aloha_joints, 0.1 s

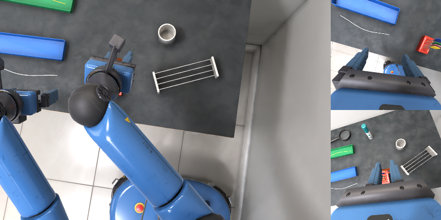R joints -49 37 67 -30 -80 -128, 586 205 1036, 61 -3 -79, -6 -100 -1, 25. L joints 31 6 111 7 -100 159, 472 417 980, 30 4 -95, 12 -99 0, 94. Torso joints 775. Camera 406 75 1749, 10 1 -100, 15 -99 0
[0.536, 0.110, 1.931, 0.126, -1.754, 2.767, 1.00, -0.859, 0.645, 1.171, -0.517, -1.396, -2.237, 0.27, 0.775]

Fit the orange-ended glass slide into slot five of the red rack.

[0.536, 0.110, 1.931, 0.126, -1.754, 2.767, 1.00, -0.866, 0.659, 1.145, -0.519, -1.389, -2.251, 0.22, 0.775]
